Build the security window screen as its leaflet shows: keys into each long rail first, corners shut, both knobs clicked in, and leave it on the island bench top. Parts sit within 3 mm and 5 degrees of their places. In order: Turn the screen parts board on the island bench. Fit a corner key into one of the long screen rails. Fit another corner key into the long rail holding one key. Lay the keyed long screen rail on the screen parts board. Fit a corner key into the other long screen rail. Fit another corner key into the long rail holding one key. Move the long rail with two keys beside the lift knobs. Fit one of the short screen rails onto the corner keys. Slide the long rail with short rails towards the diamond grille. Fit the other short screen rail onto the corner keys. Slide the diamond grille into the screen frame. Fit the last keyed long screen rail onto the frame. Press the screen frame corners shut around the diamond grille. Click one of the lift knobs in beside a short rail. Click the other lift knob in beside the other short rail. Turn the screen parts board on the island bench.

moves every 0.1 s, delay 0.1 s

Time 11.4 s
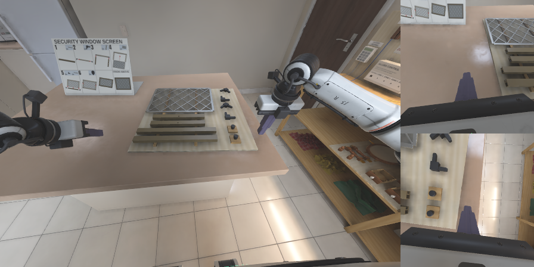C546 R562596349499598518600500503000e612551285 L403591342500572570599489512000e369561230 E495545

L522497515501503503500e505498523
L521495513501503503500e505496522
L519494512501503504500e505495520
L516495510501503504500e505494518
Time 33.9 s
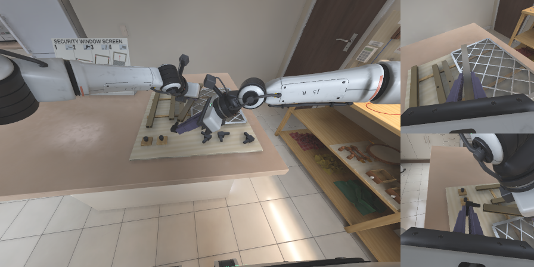C546 R480582337426564520525500597009e597520296 L490582392519564574597500475023e424520292 E495545

R502499507500498500500
R503500508
R502500508
R501499505
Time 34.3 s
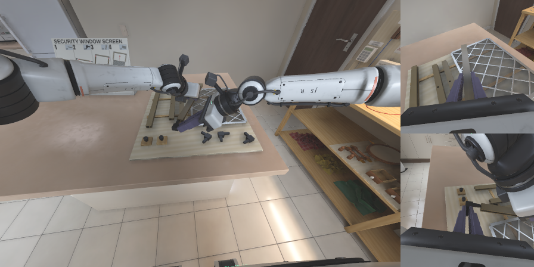C546 R481582339425564518524500597009e598522296 L490582392519564574597500475023e424520292 E495545

hold
hold
R502500505
R503500511
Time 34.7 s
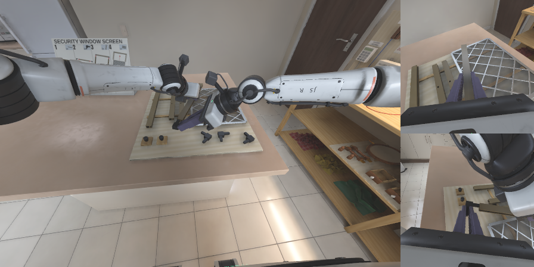C546 R481582340425564518524500597009e598523296 L490582393519564574597500475023e424520292 E495545

R503500513
R503500511501501500511
R502500506
hold
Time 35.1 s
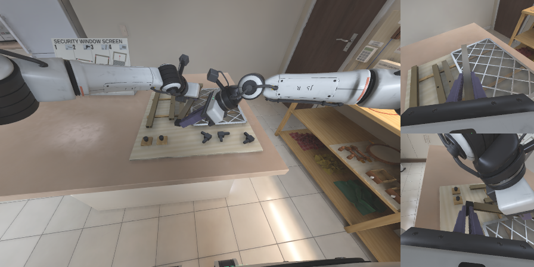C546 R482582345426564519524500597009e597525297 L490582392519564574597500475023e424520292 E495545

R500500501500500500500
hold
hold
hold
R509490497500501500500
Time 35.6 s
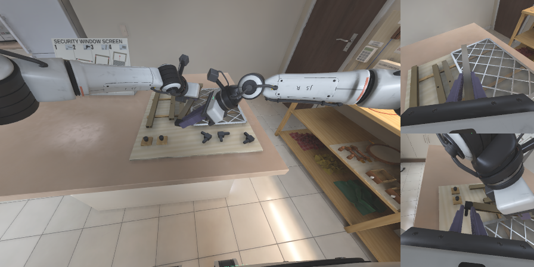C546 R482582346426564519524500597020e597525297 L490582392519564574597500475023e424520292 E495545

R517482495500504500500
R515485496500509500500e510471487
R509494497500513499500e500462489
R507497498499516499500e494461490
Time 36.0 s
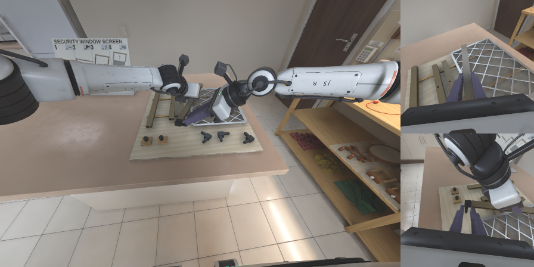C546 R487576344427564524531500595020e601518293 L489582393519564574597500475023e424520292 E495545

R507499498499516500508e493469492 L499499499
R505501497499516500500e495486497 L497499496500501500500
R503502497499517500500e499506503 L494500494500503500500
R502502499500517500500 L492500494500503500500
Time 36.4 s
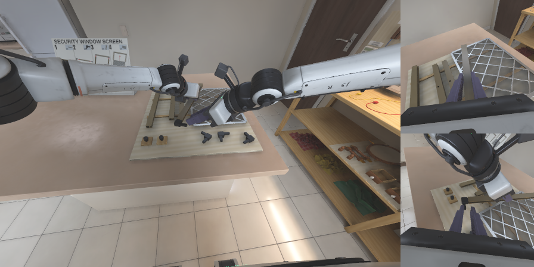C546 R490576343435565540552500585020e600506290 L489582392520564574597500474023e423520292 E495545

R504503500500520500500 L489499491500504500500
R505505499499526500500 L483498485500507500500
R504506498499530500500 L477497480500509500500
R504506497500531500500e459500519 L474498478500509500500
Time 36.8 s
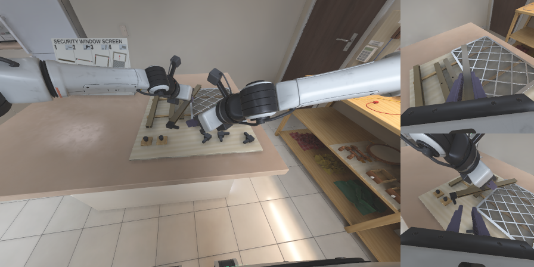C546 R492578342451565558576500565028e596512294 L484581387525564573595500467023e414519288 E495545

R506507495500532500500e451497518 L474499477499510500500
R507507494499532500500e447497515 L474498477499510500500
R507507494499532499500 L474497476500510500500
R507507493499532499500 L474498476500510500500
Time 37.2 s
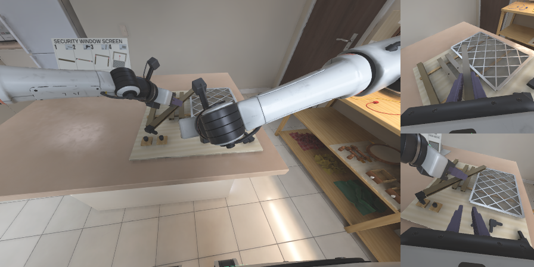C546 R494580341482565573597501523028e577511301 L472580377535564568589500454023e398517279 E495545

R507508492499532499500 L475498477499510500500
R507508491499531499500 L476498479499510500500
R506507490499530500500e455499496 L479498481500509500500
R505506490500528500500e457490491 L481499483500507500500
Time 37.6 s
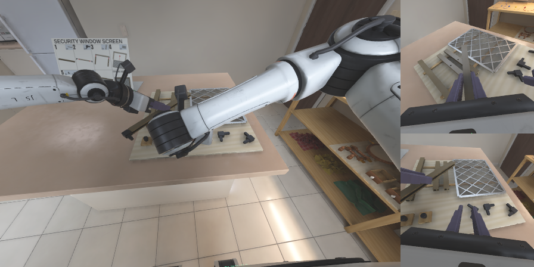C546 R497583337518567572597500475028e555515304 L461579367545564562581500441023e384519268 E495545

R505505492500524499500e464490490 L484499485500506500500
R504504493499519500500e474496492 L487499488500505500500
R503503495500513500500e485501496 L492500492499504500500
L497500497
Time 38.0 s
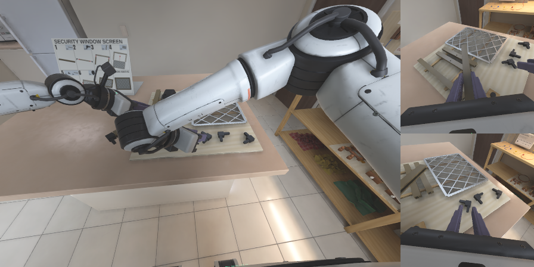C546 R499586334544567560581500441028e539512300 L454579360551564558575500434023e377523261 E495545

R500500500500501500500
L500500500
hold
R502504502
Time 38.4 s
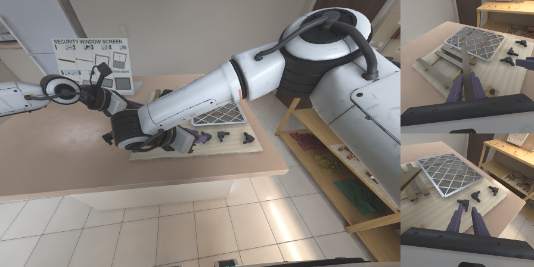C546 R499586333547567558578500437028e537513300 L453579359552564556574499432023e377524260 E495545

R506512508
R509519512
R510521512
R509519511
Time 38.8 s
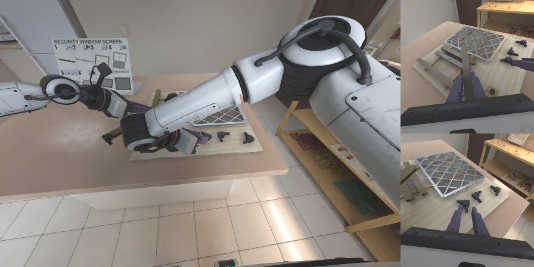C546 R502591336547567558578500437028e539515301 L453579359552564556574499432023e377524260 E495545

R507515508
R504508505
R501503501
hold
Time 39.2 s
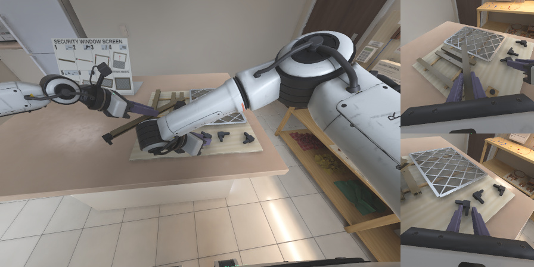C546 R505597340547567558578500437028e540519302 L453579359552564556574499432023e377524260 E495545

R500500500500500500472
hold
hold
hold
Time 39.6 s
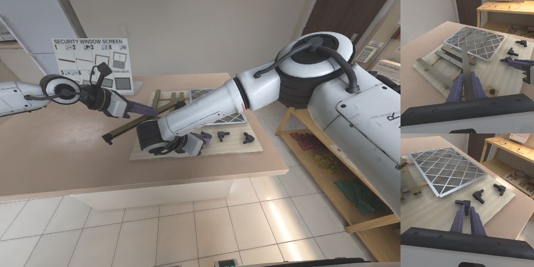C546 R505598340547567558578500437009e540519302 L453579359552564556574499432023e377524260 E495545

hold
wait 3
R501486501 L504500495
R503473503500497500500 L509500489501501500500
R509473511500486501500 L514500485501502500500
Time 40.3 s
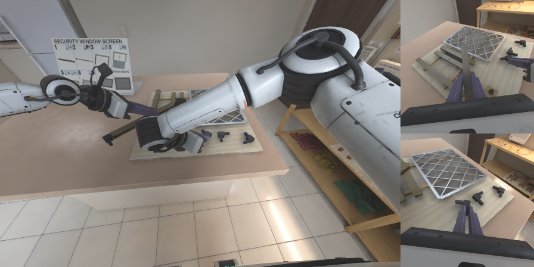C546 R505594340546567559578500438009e541518302 L454579358552564556574499432023e377524259 E495545

R515480520500475500500 L517501482500503500500
R518487524500469500500 L520502480499503500500e501493499
R518493523500468500500 L522502478499503500500
R518496521500469500500e568490487 L522502477500503500500
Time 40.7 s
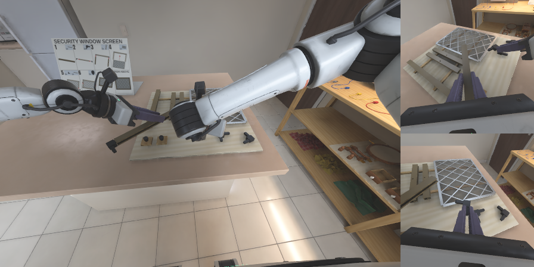C546 R511586349521567572596500472009e561507302 L462580350554564554571500430023e376522258 E495545

R518496521500469500500e569495481 L521502477500503500500
R517496520499469500500e569502476 L520502477500503500500
R517496519499468501500e567514472 L520502479500503500500
R517496518500468501500e563523470 L518502482500503500500
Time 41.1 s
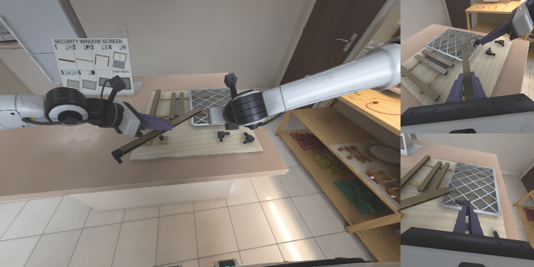C546 R519584358486567573598500519009e591506294 L471581340556564552568500427023e377519258 E495545

R517497516500469500500e549521472 L516501484
R511496511501473500500e531514479 L513501486499502500500
R504495506501478501500e516506487 L510501489
R496497499501487500500e507506495 L508501491500501500500
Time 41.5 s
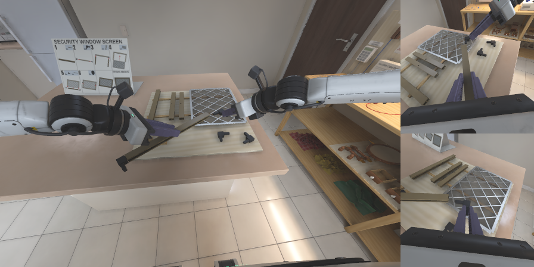C546 R525583363457567560581500558009e612514283 L478581334558564550566500425023e378519260 E495545

R491498494501495500500e503508500 L506501493500501500500
R493500493e501506501 L503500496
Re501502500
R499500500500499500500
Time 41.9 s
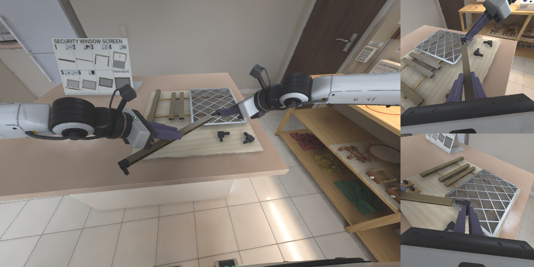C546 R523582362452566557576500564009e614516282 L480581331558564550565500424023e378519261 E495545

R500500500 L500500500
hold
R500500500
hold
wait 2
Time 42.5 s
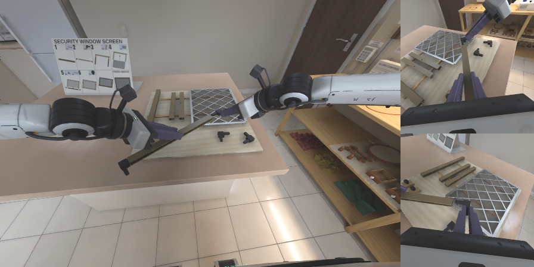C546 R523582362451566557576500565009e614516282 L480582331558564550565500424023e378519261 E495545

R497501498
R495502495
R494501494
R494500495
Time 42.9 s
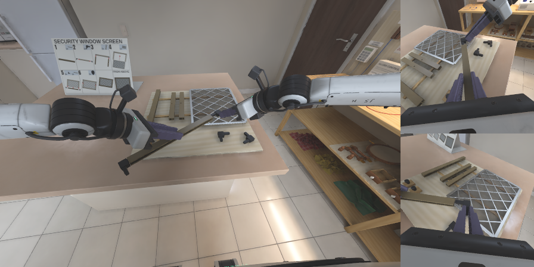C546 R521582360451566557576500565009e614516282 L480582331558564550565500424023e378519260 E495545

hold
hold
hold
R496499496
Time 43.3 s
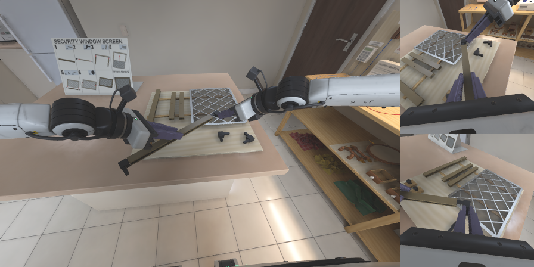C546 R520582360451567557576500565009e614516283 L480582331558564550565500424023e378519260 E495545

R491499493500500499500
R489499492
R491500493499499500511
R495500496
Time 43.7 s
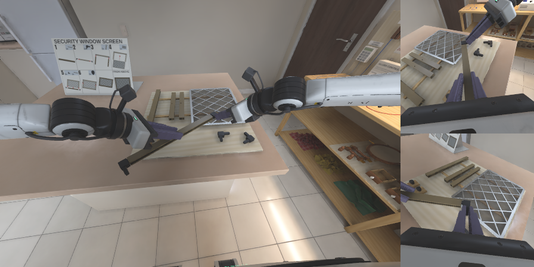C546 R517582357452567556576499565009e613516284 L480582331558564550565500424023e378519260 E495545

R498500498500500500500
hold
R500500500
hold
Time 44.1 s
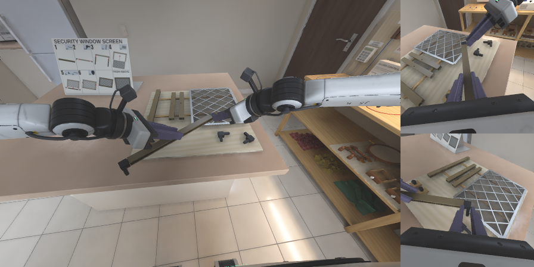C546 R516582356452567556576500565020e612516284 L480582331558564550565500424023e378519261 E495545

hold
hold
R504494496
R507488491
R509482486499504500500 L500499499501500500500
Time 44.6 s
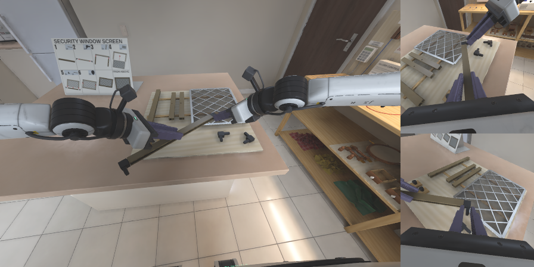C546 R517580355452567556576500565020e613516283 L480582331558564550565500424023e378519260 E495545

R509481483498509499500e506489489 L501500499501501500500
R507485482498514499500e497486496 L506503498500507500500
R504492483497518499500 L510505497499514500500
R501495487497519499500 L513506497500518500500e504511509
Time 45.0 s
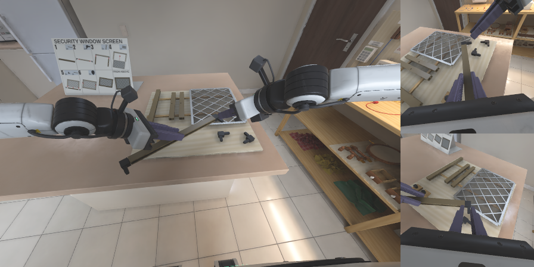C546 R520573348462569561585501552020e615512279 L482583331562564545559500419023e379519261 E495545

R500497490498517498500 L515507496501520500500e502530511
R499499490498515498500 L516509495500522500500e505537514
R499499489497514499500 L517512494500524500500e509535516
R500499490497514499500 L517516493501522499500e514529518
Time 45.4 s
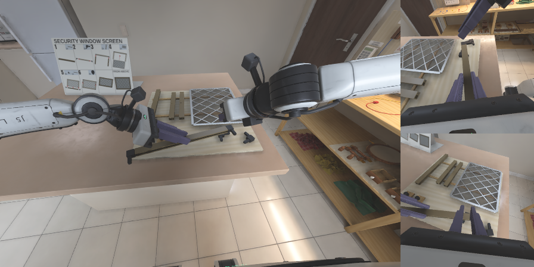C546 R520572342479572566596501529020e607506284 L489586329573565523531500405023e381528266 E495545

R500499492498512499500 L512521495501516499500
R500499493499510499500 L506522497501509499500
R500499495499507500500 L502518499
R500500497499504500500 L500512500500501501513
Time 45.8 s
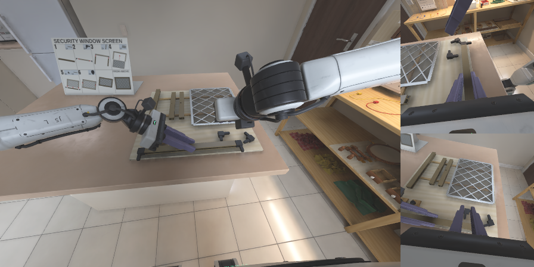C546 R520571339491574567599500513020e599501288 L493595327577563508510500400023e386539272 E495545

R500500498 L500505500
L500501500
hold
hold
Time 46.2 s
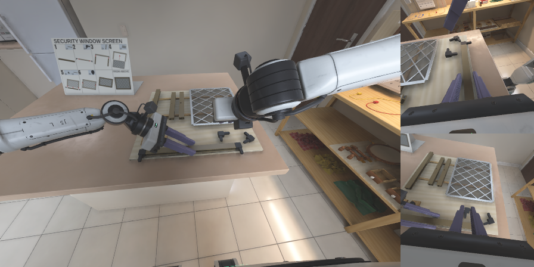C546 R520571338493574567599500510020e597501288 L493597327576564507509500400036e386541273 E495545

hold
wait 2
R500502500500501500508 L496488500
R500505499 L491476502500498500500
R500506498 L482473514500490500500
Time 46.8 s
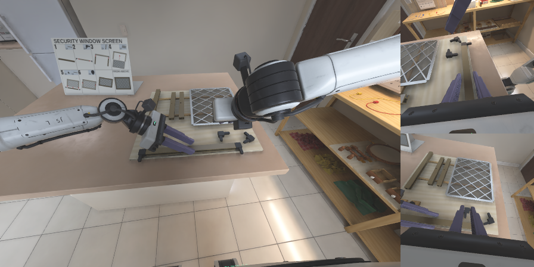C546 R520572338493574567600500509020e597501288 L492593327576564508510500401036e386540272 E495545

R500507498 L475476527500482500500
R500508498 L471485536500476500500
R501509497 L470494542500472500500e493481491
R501510497 L470499544500471500500e499476496
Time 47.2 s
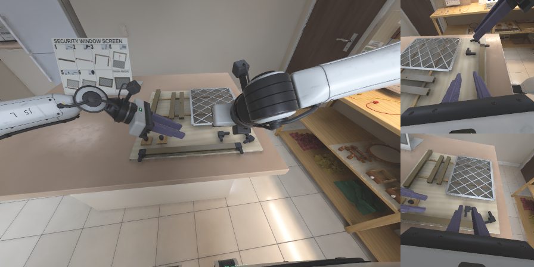C546 R520575337494574567600500509028e596502290 L480585340570564530539500408036e381533267 E495545

R500510497 L470500543500471500500e503475500
R500510497 L469500543500470500500e507476503
R500508497 L468499543500470500500e508489507
R501509497 L468499542500470501500e509500510
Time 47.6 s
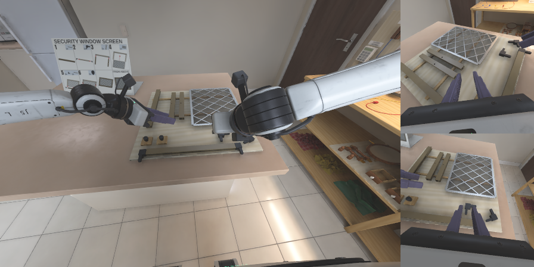C546 R520580336494574567600500509028e596504291 L467585358551564557574499433036e382523267 E495545

R500508498 L467499543501470501500
R500507498 L466499542501470500500
R500506498 L466499541501470500500
R500506498 L469500536500472501500e522503520
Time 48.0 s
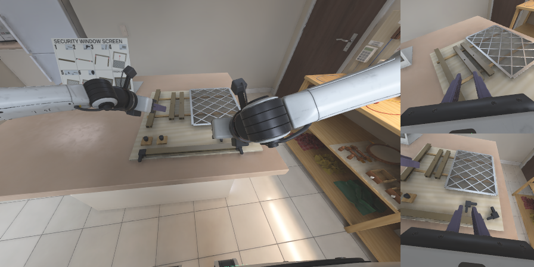C546 R521583335494574567600500509028e595506292 L452585376522564573596499472036e386524272 E495545

R500506499 L473500531500475501500e524501520
R500505499 L478500525500480501500e521502516
R500504499 L483500519500485500500e517502512
L491500510500492500500
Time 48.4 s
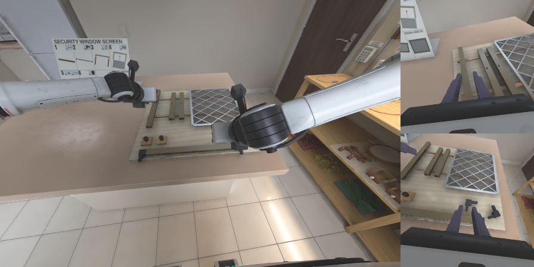C546 R521586334494574567600500509028e594507293 L440584390495565576600500507036e397526281 E495545

hold
R500500499 L499501500501499501500
hold
L501501500500500500500
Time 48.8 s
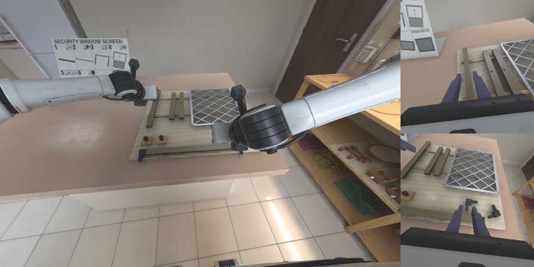C546 R521586334494574567600500509028e595507293 L439585391492564576599500510036e398526282 E495545

R500501501 L500501501
R499509506 L499508507
R499518512e496509506 L499516513
R499522515e495511507 L499521516
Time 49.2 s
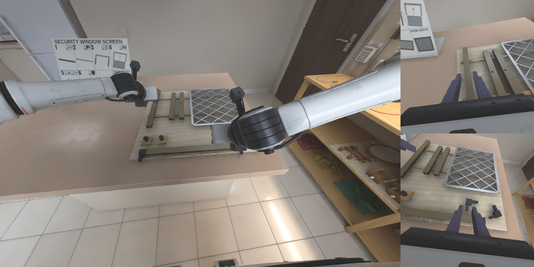C545 R520588336494574567600500509028e594508294 L439587393492564576599500510036e399527283 E495545

R499522514e496512507 L499520515
R499517510 L499515512
R499511506 L499510508
R499506503 L499505504
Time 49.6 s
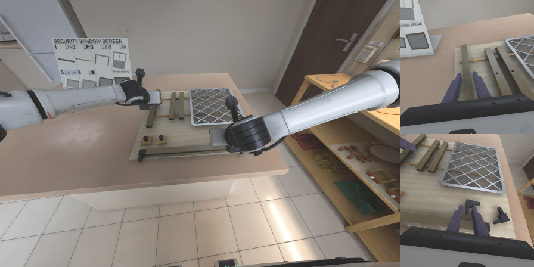C546 R520597341494574567600500509028e592513297 L439595399492564576599500510036e404532286 E495545

hold
hold
R500500499500499500472 L501499500500500500464
hold
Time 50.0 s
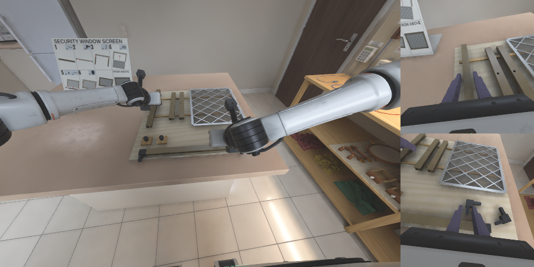C546 R520598342493574567599500510028e592514297 L439596399492564576599500510036e405533286 E495545

hold
hold
hold
hold
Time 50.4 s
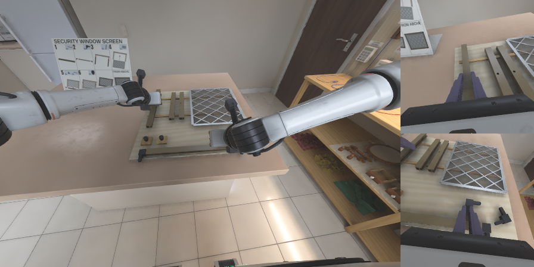C546 R520598342493574567599500510009e592514297 L439595399492564576599500510023e405533286 E495545

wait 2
R500487500 L500491500
R497476500500498500500 L502481499
R486473497500488500500 L510474498500502500500
R474477495500478500500e510486489 L521476497500504500500
